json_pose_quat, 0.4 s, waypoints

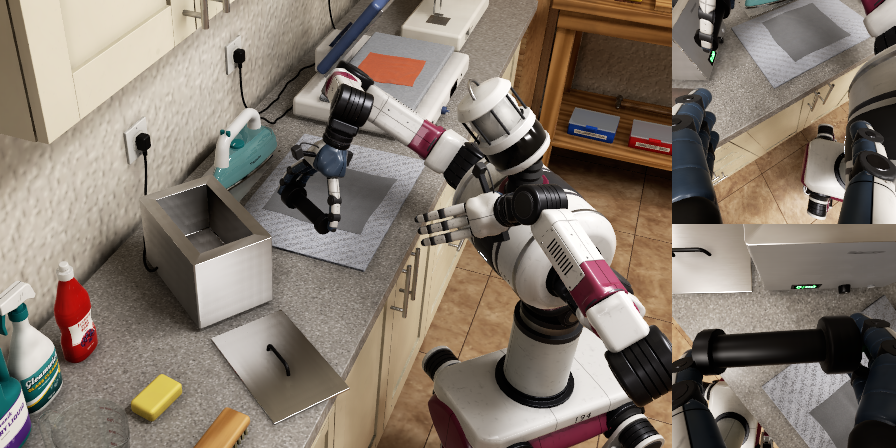R 569 -198 197, 41 4 -91, 21 -98 5, 126, tips 0 -85 138, 23 66 146, 0 81 142, -23 66 146. L 359 38 261, 19 -76 -62, -98 -17 -9, 126, tips 0 76 145, 23 -74 147, 0 -74 147, -23 -74 147. Camera 1127 1151 1236, -34 -73 -60, -92 40 3
{"right": {"position": [0.569, -0.198, 0.197], "rotation": [0.001, 0.972, 0.106, 0.212], "gripper": 0.126, "thumb": [0.000, -0.085, 0.138], "index": [0.023, 0.066, 0.146], "middle": [0.000, 0.081, 0.142], "ring": [-0.023, 0.066, 0.146]}, "left": {"position": [0.359, 0.038, 0.261], "rotation": [0.249, 0.677, -0.592, 0.359], "gripper": 0.126, "thumb": [0.000, 0.076, 0.145], "index": [0.023, -0.074, 0.147], "middle": [0.000, -0.074, 0.147], "ring": [-0.023, -0.074, 0.147]}}

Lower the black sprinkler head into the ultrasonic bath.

{"right": {"position": [0.648, -0.222, 0.242], "rotation": [0.000, 0.971, 0.099, 0.215], "thumb": [0.000, -0.067, 0.147], "index": [0.023, 0.049, 0.149], "middle": [0.000, 0.073, 0.146], "ring": [-0.023, 0.051, 0.149]}, "left": {"position": [0.360, 0.037, 0.261]}}
